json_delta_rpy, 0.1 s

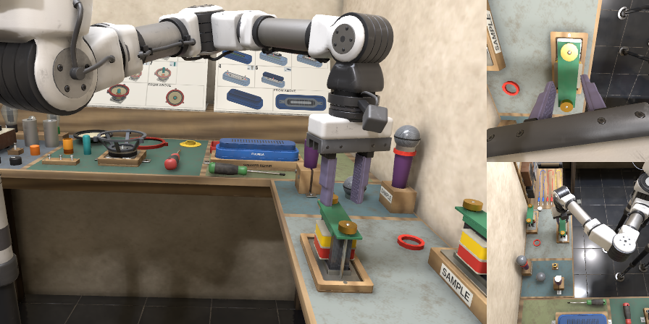R 642 -101 121, 1 0 -100, -100 4 -1, 41. Base. Camera 316 -563 329, 32 90 -29, 94 -32 5

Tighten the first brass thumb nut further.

{"arm": {"position": {"x": 1.0, "y": 3.6, "z": 0.4}, "rotation": {"roll": -0.2, "pitch": 0.0, "yaw": 11.0}}}
